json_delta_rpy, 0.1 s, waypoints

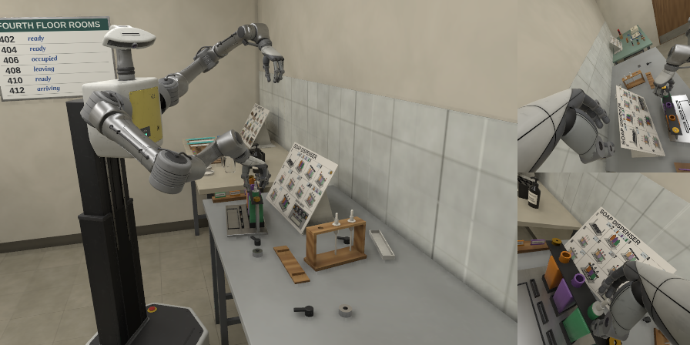R 540 40 1024, 1 5 -100, 65 76 5, 48, tips 13 18 134, 26 83 135, 7 83 135, -11 43 71. L 532 418 1406, 0 0 -100, -82 57 0, 33, tips 14 -26 134, 25 -75 136, 7 -75 135, -11 -44 71. Base. Camera 941 -1422 1550, -24 92 -30, 97 25 -3

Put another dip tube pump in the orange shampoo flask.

{"right": {"position": {"x": 0.8, "y": -0.3, "z": 17.1}, "rotation": {"roll": -0.2, "pitch": 0.4, "yaw": 0.5}, "grip": 0.46, "thumb": {"thumb_x": -0.1, "thumb_y": 0.2, "thumb_z": -0.1}, "index": {"index_x": 0.0, "index_y": 0.1, "index_z": 0.0}, "middle": {"middle_x": 0.0, "middle_y": 0.2, "middle_z": 0.0}, "ring": {"ring_x": 0.0, "ring_y": 0.3, "ring_z": -0.7}}, "left": {"position": {"x": 0.4, "y": 0.0, "z": 0.3}, "rotation": {"roll": 0.0, "pitch": -0.1, "yaw": -0.5}, "grip": 0.33, "thumb": {"thumb_x": 0.2, "thumb_y": 0.6, "thumb_z": -0.2}, "index": {"index_x": 0.1, "index_y": -0.4, "index_z": -0.3}, "middle": {"middle_x": 0.0, "middle_y": -0.8, "middle_z": -0.1}, "ring": {"ring_x": 0.0, "ring_y": 0.1, "ring_z": -0.2}}, "base": {"forward": -0.1, "left": 0.2, "turn_left": 0.0}}
